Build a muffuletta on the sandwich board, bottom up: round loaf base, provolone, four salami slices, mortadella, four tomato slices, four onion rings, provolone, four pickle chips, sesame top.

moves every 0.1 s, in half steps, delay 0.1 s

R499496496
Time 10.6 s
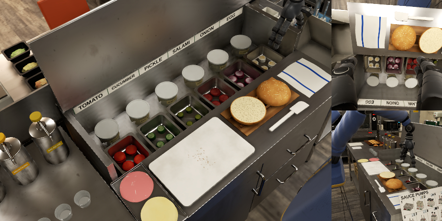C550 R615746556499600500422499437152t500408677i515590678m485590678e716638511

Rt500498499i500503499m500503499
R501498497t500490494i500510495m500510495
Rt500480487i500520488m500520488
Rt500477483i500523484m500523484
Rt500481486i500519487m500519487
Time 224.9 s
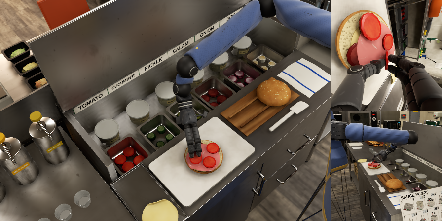C550 R506795439514560421511420441003t500486677i515512678m485512679e590703554

R502490492t500498500i500502500m500502500
R501490494t500497500i500503500m500503500
R498492501t500496500i500504500m500504500
R498496508t500495500i500506500m500506500
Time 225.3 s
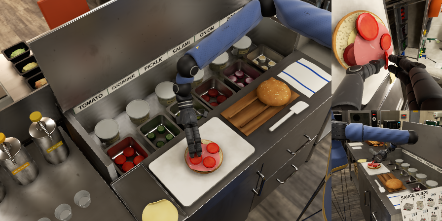C550 R506793438514560421511420441008t500483677i515514678m485514679e590702554

R498498518t500497500i500504500
R497496524m500502500
R497492527
R497484524t500500499m500500499
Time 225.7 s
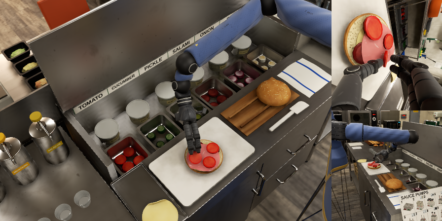C550 R505793443514560421511420441017t500479677i515518678m485519679e591701555

R498470518e503472505
R496462512t500497500i500503500m500503500e502470503
R487470506506514501500t500497500i500504500e518492512
R476484504510528500500t500496500i500504500m500504500
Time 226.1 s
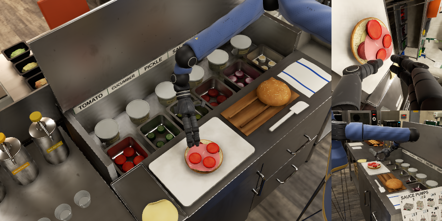C550 R504787447513561422510420440019t500478677i515520678m485520678e592697556

R472494505512534499500t500495500i500505500m500505500
R470494506513534501500t500497500
R469494504513534501500t500495500i500506500m500506500
R469492504512536499500t500497500i500504500m500504500
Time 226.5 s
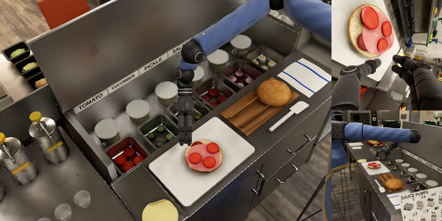C550 R497786449494568427494426433029t500473677i515525678m485525678e599698559

R468492503510536498500t500494500i500506500m500506500
R471494503510536498500t500497500i500503500m500503500
R469494504512536499500t500495500i500505500m500505500
R471494503510534498500e494492499
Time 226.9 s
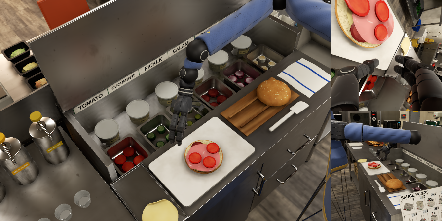C550 R489785450477573436474432431040t500468677i515531678m485531678e602699560

R469498504511534495500t500497500i500503500m500503500e484492494
R468498503511534495500e483496493
R467498501511536495500t500499500
R468498503511536495500
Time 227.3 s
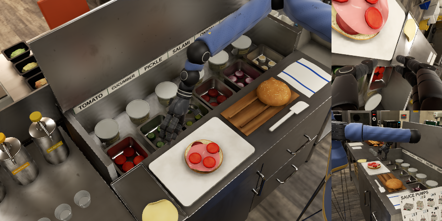C550 R482785452465579450454439436047t500465677i515534678m485534678e599698559

R469500504510534493500
R468498503509534492500
R468500503509534492500
R468500503509534492500e453486474
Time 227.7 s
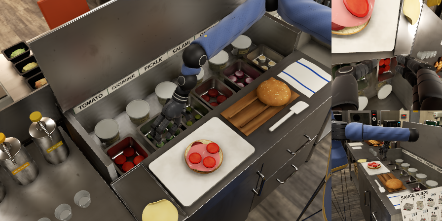C550 R474786453459584465435446446047t500464677i515534678m485534678e591697555

R468498503509536492500e448482470
R467496501508536490500
R465500502506534488500
R465498505505534489500
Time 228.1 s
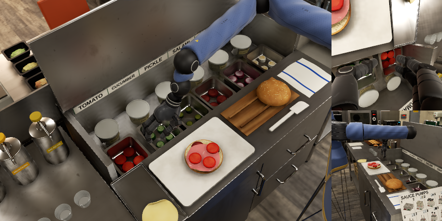C550 R467786455458588480419453463047t500464677i515534678m485534678e580694548

R466502504505534489500
R466504504505534489500
R466508504505536489500e443492452
R468514503504536488500e444498451
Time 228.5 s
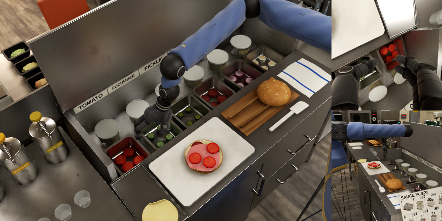C550 R459788456462592493409461485047t500464677i515534678m485534678e569692539

R468522503502534489500e448508449
R466530504502534489500e449514450
R465534505500534490500e452518448
R466540504499534488500e454528447
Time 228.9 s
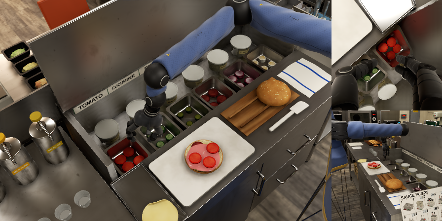C550 R452794458470595502405470509047t500464677i515534678m485534678e557692529

R463534506500534490500e454522444
R466544504499534488500e455528441
R465538505496536491500
R467542506496536491500
